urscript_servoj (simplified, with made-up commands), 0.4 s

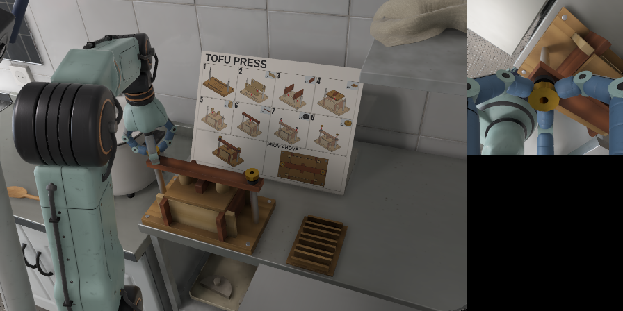R joints -40 -9 108 -8 72 108, 285 210 157, -1 0 -100, 40 -92 -1, 24, tips 0 -21 132, 17 10 132, -16 10 132. Torso joints 123. Base. Camera -167 -479 774, 56 54 -63, 64 -76 -9
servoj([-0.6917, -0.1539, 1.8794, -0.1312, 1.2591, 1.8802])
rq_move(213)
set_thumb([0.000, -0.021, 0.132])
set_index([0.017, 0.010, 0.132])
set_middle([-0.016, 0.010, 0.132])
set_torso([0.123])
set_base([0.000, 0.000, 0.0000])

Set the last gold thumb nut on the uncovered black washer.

servoj([-0.6946, -0.1569, 1.8808, -0.1313, 1.2538, 2.7290])
rq_move(239)
set_thumb([0.000, -0.016, 0.130])
set_index([0.011, 0.006, 0.128])
set_middle([-0.011, 0.005, 0.128])
set_base([0.000, 0.000, -0.0001])
